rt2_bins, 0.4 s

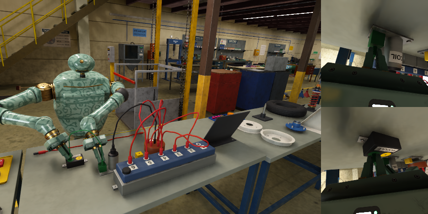R 588 -159 53, 55 44 -71, -64 77 -1, 10. L 702 -20 61, 71 13 -69, -18 98 0, 9. Base. Camera 1554 -199 627, -82 49 -31, 49 87 6

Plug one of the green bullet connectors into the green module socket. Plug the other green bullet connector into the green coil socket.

0 129 128 128 128 129 128 202 128 127 128 128 129 128 203 128 128 128
